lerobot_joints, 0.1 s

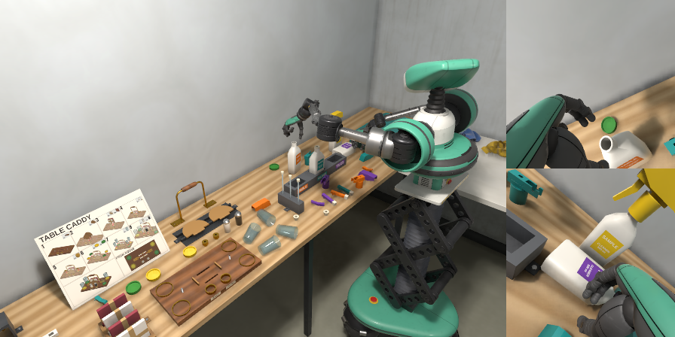R joints 58 67 -78 106 39 -48 57, 506 -283 61, 0 0 -100, 100 0 0, 25, tips 15 27 124, 24 67 125, 6 67 126, -10 40 66, -21 39 59. L joints 97 16 -100 59 65 -65 64, 681 80 226, 0 0 -100, -98 -21 0, 59, tips 15 -10 124, 23 -83 126, 6 -83 126, -10 -41 65, -21 -39 59. Torso joints 315. Base. Camera -483 1370 1100, 65 -55 -52, -68 -73 -7
{"right_j1.pos": 57.6, "right_j2.pos": 66.9, "right_j3.pos": -78.3, "right_j4.pos": 105.7, "right_j5.pos": 38.9, "right_j6.pos": -47.8, "right_j7.pos": 56.6, "right_grip.pos": 26, "right_thumb_x.pos": 15.2, "right_thumb_y.pos": 27.0, "right_thumb_z.pos": 124.4, "right_index_x.pos": 23.7, "right_index_y.pos": 66.6, "right_index_z.pos": 125.3, "right_middle_x.pos": 6.2, "right_middle_y.pos": 66.8, "right_middle_z.pos": 125.5, "right_ring_x.pos": -9.5, "right_ring_y.pos": 39.9, "right_ring_z.pos": 66.3, "right_little_x.pos": -21.2, "right_little_y.pos": 39.2, "right_little_z.pos": 59.4, "left_j1.pos": 96.9, "left_j2.pos": 15.8, "left_j3.pos": -100.0, "left_j4.pos": 59.2, "left_j5.pos": 64.5, "left_j6.pos": -64.7, "left_j7.pos": 64.0, "left_grip.pos": 61, "left_thumb_x.pos": 15.3, "left_thumb_y.pos": -9.7, "left_thumb_z.pos": 124.5, "left_index_x.pos": 23.5, "left_index_y.pos": -83.3, "left_index_z.pos": 125.6, "left_middle_x.pos": 6.5, "left_middle_y.pos": -83.4, "left_middle_z.pos": 125.6, "left_ring_x.pos": -9.5, "left_ring_y.pos": -40.7, "left_ring_z.pos": 65.5, "left_little_x.pos": -21.0, "left_little_y.pos": -39.2, "left_little_z.pos": 59.3, "t1.pos": 315.1, "forward.pos": 0.0, "left.pos": 0.0, "turn_left.pos": 0.0}

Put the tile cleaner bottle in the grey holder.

{"right_j1.pos": 57.9, "right_j2.pos": 67.2, "right_j3.pos": -78.2, "right_j4.pos": 106.3, "right_j5.pos": 39.3, "right_j6.pos": -48.3, "right_j7.pos": 56.4, "right_grip.pos": 27, "right_thumb_x.pos": 15.2, "right_thumb_y.pos": 25.6, "right_thumb_z.pos": 124.4, "right_index_x.pos": 23.7, "right_index_y.pos": 68.1, "right_index_z.pos": 125.3, "right_middle_x.pos": 6.2, "right_middle_y.pos": 67.8, "right_middle_z.pos": 125.5, "right_ring_x.pos": -9.5, "right_ring_y.pos": 39.9, "right_ring_z.pos": 66.4, "right_little_x.pos": -20.9, "right_little_y.pos": 39.3, "right_little_z.pos": 59.2, "left_j1.pos": 96.9, "left_j2.pos": 15.8, "left_j3.pos": -100.0, "left_j4.pos": 59.2, "left_j5.pos": 64.5, "left_j6.pos": -64.7, "left_j7.pos": 64.1, "left_grip.pos": 61, "left_thumb_x.pos": 15.4, "left_thumb_y.pos": -9.8, "left_thumb_z.pos": 124.5, "left_index_x.pos": 23.6, "left_index_y.pos": -83.4, "left_index_z.pos": 125.7, "left_middle_x.pos": 6.2, "left_middle_y.pos": -82.8, "left_middle_z.pos": 125.3, "left_ring_x.pos": -9.5, "left_ring_y.pos": -40.7, "left_ring_z.pos": 65.2, "left_little_x.pos": -20.8, "left_little_y.pos": -39.2, "left_little_z.pos": 59.3, "t1.pos": 315.1, "forward.pos": 0.0, "left.pos": 0.1, "turn_left.pos": 0.0}
